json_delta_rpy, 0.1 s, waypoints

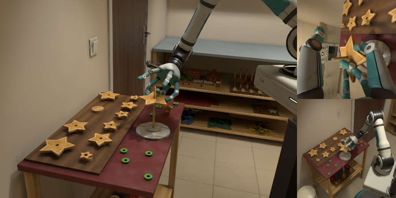R 495 -219 164, 54 66 -53, -73 5 -68, 82, tips 0 -93 146, 41 -15 148, -5 -8 130, -27 36 148, -86 -28 147. Base. Camera 684 790 566, -14 -91 -38, -99 14 4

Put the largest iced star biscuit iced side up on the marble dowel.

{"arm": {"position": {"x": -0.1, "y": -0.5, "z": -62.9}, "rotation": {"roll": -1.1, "pitch": 0.5, "yaw": -1.6}, "grip": 0.43, "thumb": {"thumb_x": 0.0, "thumb_y": -0.1, "thumb_z": 0.0}, "index": {"index_x": -10.7, "index_y": 5.8, "index_z": -2.7}, "middle": {"middle_x": 0.6, "middle_y": 0.5, "middle_z": 0.6}, "ring": {"ring_x": 9.2, "ring_y": -8.3, "ring_z": -2.5}, "little": {"little_x": 0.1, "little_y": 0.0, "little_z": 0.0}}, "base": {"forward": -0.1, "left": 0.9, "turn_left": 0.0}}
